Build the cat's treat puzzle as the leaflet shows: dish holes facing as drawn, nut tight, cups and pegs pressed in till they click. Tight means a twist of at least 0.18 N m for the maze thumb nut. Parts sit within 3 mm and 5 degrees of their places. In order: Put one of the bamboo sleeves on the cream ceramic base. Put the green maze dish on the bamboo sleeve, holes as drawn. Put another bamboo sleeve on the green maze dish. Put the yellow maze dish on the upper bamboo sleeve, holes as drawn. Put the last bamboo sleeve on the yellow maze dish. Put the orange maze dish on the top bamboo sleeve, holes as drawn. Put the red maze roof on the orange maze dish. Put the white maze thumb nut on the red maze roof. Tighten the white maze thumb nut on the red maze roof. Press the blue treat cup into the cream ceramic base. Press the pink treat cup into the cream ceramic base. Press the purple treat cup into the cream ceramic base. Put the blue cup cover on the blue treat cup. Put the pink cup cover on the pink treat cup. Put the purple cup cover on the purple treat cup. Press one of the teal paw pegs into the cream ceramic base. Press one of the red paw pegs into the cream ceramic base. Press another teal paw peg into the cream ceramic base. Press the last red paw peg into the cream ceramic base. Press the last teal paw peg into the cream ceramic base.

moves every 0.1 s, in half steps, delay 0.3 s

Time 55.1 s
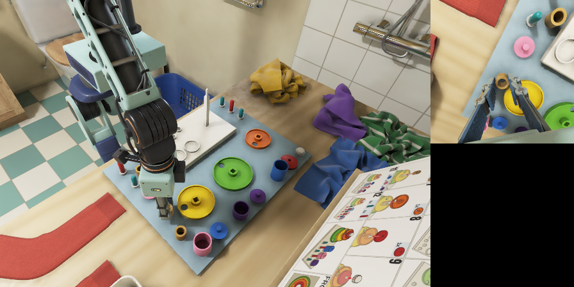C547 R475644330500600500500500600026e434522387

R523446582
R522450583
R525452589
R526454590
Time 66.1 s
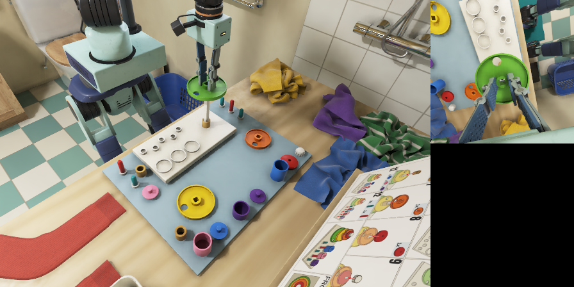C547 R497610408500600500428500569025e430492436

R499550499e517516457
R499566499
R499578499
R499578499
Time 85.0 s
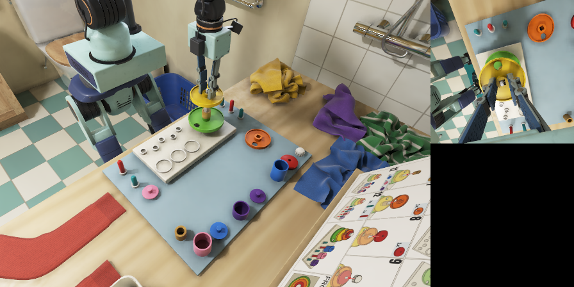C547 R498617408500600500573500431025e437492441

R499540499
R499520499
hold
hold
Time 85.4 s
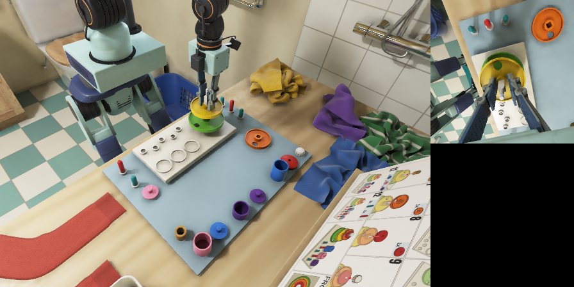C547 R498628408499600500573500431025e443495436

R500504500500500500517
hold
hold
hold
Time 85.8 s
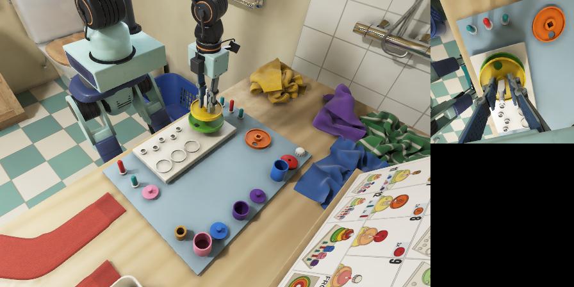C547 R498629408500600500573500431024e444495435

hold
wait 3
R500490500
R500472500500498500500
R500442500500490500500
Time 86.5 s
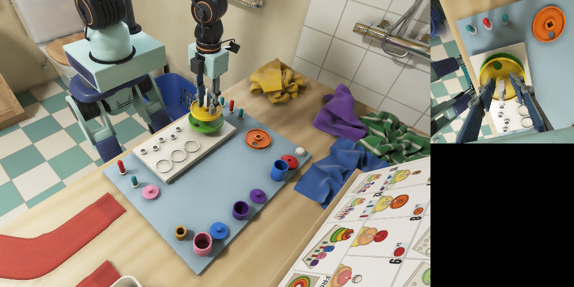C547 R498629408500600500573500431041e444495435

R499416499500482500500
R497400489500478500500
R497402472501476501500
R494416446501474501500
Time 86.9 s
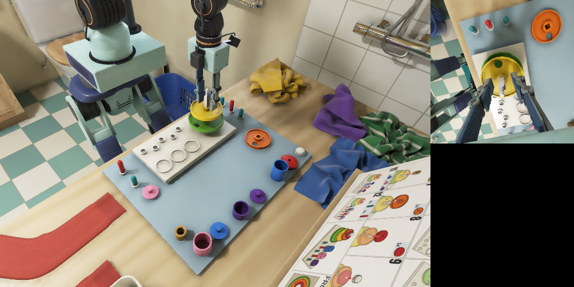C547 R498621408500600499576500435042e437492440

R489444419503474500500
R486470400501474501500
R483498394500474500500
R483514394500476500500
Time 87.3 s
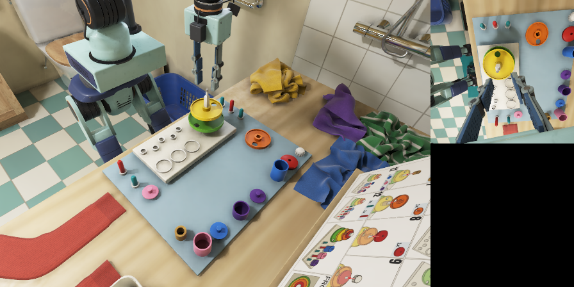C547 R497603402500600499585499448042e432491444

R483524391499476499500e520522430
R485534395497476500500
R485538398497474500500
R485542401499474499500
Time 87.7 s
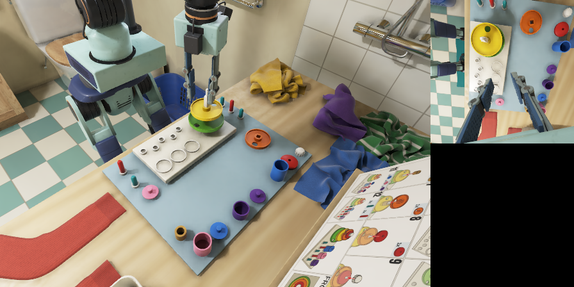C547 R493601377500600501595500467042e437495430

R485548401499474499500
R485552404499476499500
R486554405497476500500
R486556408497476500500
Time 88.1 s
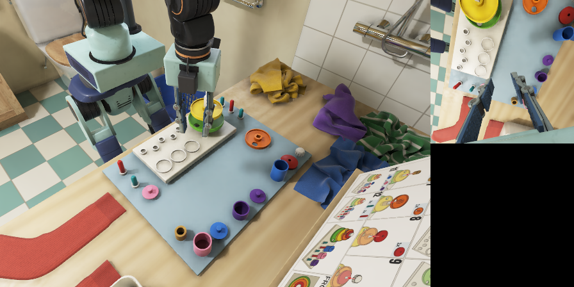C547 R490608358500600501599500484042e440500418

R488560410499474499500
R488562412499474499500
R488566418497476500500
R491566432496480499500
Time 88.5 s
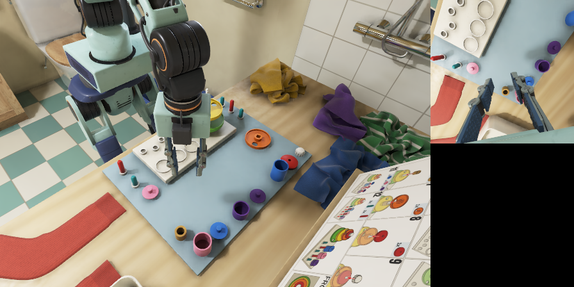C547 R487620337500600501600500503042e443511402

R495556453496486499500
R498536476497492500500
R501514493499496499500
hold
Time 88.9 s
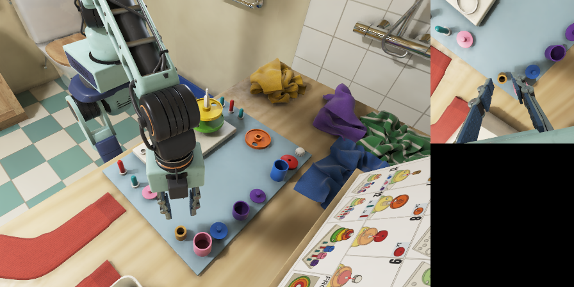C547 R484634320500600501598500521042e444526387

hold
hold
hold
R500524500
